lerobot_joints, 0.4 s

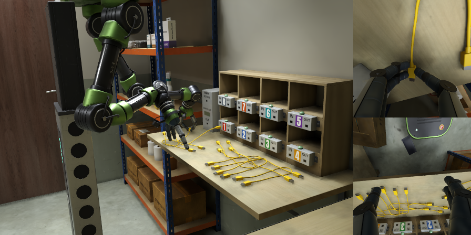R joints -28 -33 136 -43 -106 -68, 289 -213 985, 26 0 -97, 0 100 0, 126, tips 0 -75 146, 12 74 147, -12 74 147. L joints -3 20 70 -30 -109 -39, 578 259 887, 21 8 -97, -74 66 -10, 9, tips 0 13 144, 12 -13 146, -12 -13 146. Torso joints 755. Base. Camera -244 -1393 1402, 40 89 -23, 91 -42 -5
{"right_j1.pos": -27.6, "right_j2.pos": -33.4, "right_j3.pos": 136.1, "right_j4.pos": -43.5, "right_j5.pos": -106.1, "right_j6.pos": -68.3, "right_grip.pos": 100, "right_thumb_x.pos": 0.0, "right_thumb_y.pos": -74.9, "right_thumb_z.pos": 145.6, "right_index_x.pos": 11.5, "right_index_y.pos": 73.7, "right_index_z.pos": 146.7, "right_middle_x.pos": -11.5, "right_middle_y.pos": 73.7, "right_middle_z.pos": 146.7, "left_j1.pos": -3.0, "left_j2.pos": 19.6, "left_j3.pos": 69.6, "left_j4.pos": -29.8, "left_j5.pos": -109.4, "left_j6.pos": -38.8, "left_grip.pos": 7, "left_thumb_x.pos": 0.0, "left_thumb_y.pos": 12.6, "left_thumb_z.pos": 143.6, "left_index_x.pos": 11.5, "left_index_y.pos": -13.0, "left_index_z.pos": 146.1, "left_middle_x.pos": -11.5, "left_middle_y.pos": -13.3, "left_middle_z.pos": 146.1, "t1.pos": 754.5, "forward.pos": 0.0, "left.pos": 0.0, "turn_left.pos": 0.0}

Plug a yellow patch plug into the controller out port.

{"right_j1.pos": -27.5, "right_j2.pos": -33.2, "right_j3.pos": 135.9, "right_j4.pos": -43.6, "right_j5.pos": -106.1, "right_j6.pos": -68.5, "right_grip.pos": 100, "right_thumb_x.pos": 0.0, "right_thumb_y.pos": -74.8, "right_thumb_z.pos": 145.6, "right_index_x.pos": 11.5, "right_index_y.pos": 73.6, "right_index_z.pos": 146.8, "right_middle_x.pos": -11.5, "right_middle_y.pos": 73.6, "right_middle_z.pos": 146.8, "left_j1.pos": -3.2, "left_j2.pos": 18.4, "left_j3.pos": 77.7, "left_j4.pos": -35.1, "left_j5.pos": -102.2, "left_j6.pos": -68.5, "left_grip.pos": 0, "left_thumb_x.pos": 0.0, "left_thumb_y.pos": -5.5, "left_thumb_z.pos": 135.5, "left_index_x.pos": 11.5, "left_index_y.pos": 3.9, "left_index_z.pos": 138.1, "left_middle_x.pos": -11.5, "left_middle_y.pos": 3.7, "left_middle_z.pos": 138.2, "t1.pos": 754.6, "forward.pos": 0.0, "left.pos": 0.0, "turn_left.pos": 0.0}
